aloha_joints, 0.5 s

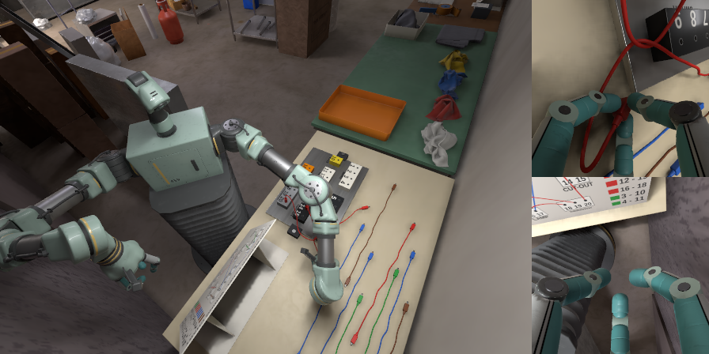R joints 114 31 -87 105 -109 124 -57, 436 -123 299, 0 0 -100, -1 -100 0, 23, tips 0 -20 147, 17 10 146, -17 9 146. L joints 88 36 -120 60 -128 131 124, 463 426 18, -58 33 -75, -65 37 67, 10, tips 0 17 147, 11 -2 143, -12 -1 143. Torso joints 339. Base. Camera 717 217 947, -59 8 -80, 27 96 -10
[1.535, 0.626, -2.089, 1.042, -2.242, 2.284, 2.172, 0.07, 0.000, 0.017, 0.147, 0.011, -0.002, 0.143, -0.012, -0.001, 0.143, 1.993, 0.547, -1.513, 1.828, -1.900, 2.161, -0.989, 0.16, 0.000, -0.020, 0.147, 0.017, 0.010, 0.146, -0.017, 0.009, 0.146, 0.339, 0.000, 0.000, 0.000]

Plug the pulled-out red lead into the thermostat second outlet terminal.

[1.570, 0.610, -2.122, 1.115, -2.263, 2.306, 2.162, 0.00, 0.000, 0.012, 0.144, -0.005, 0.002, 0.134, 0.004, 0.001, 0.134, 1.993, 0.547, -1.513, 1.828, -1.900, 2.161, -0.989, 0.16, 0.000, -0.020, 0.147, 0.017, 0.010, 0.147, -0.017, 0.010, 0.147, 0.339, 0.000, 0.000, 0.000]
